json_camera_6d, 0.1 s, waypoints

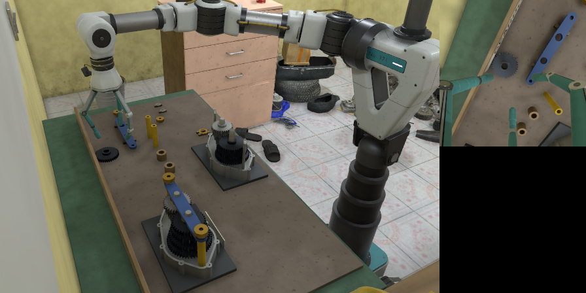R -311 -46 1116, 0 82 57, 90 -25 36, 84, tips 0 -49 199, 41 24 199, -42 24 199. Base. Camera 1563, 1 -82 -57
{"arm": {"position": [-0.311, -0.046, 1.116], "rotation": [-0.441, -0.514, 0.736, 0.897, -0.252, 0.362], "gripper": 0.084, "thumb": [0.000, -0.049, 0.199], "index": [0.041, 0.024, 0.199], "middle": [-0.042, 0.024, 0.199]}, "base": [0.000, 0.000, 0.000]}

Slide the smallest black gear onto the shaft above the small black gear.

{"arm": {"position": [-0.355, -0.028, 1.126], "rotation": [-0.373, -0.536, 0.757, 0.928, -0.203, 0.313], "gripper": 0.084, "thumb": [0.000, -0.049, 0.199], "index": [0.042, 0.024, 0.199], "middle": [-0.042, 0.024, 0.199]}, "base": [0.000, 0.000, 0.000]}
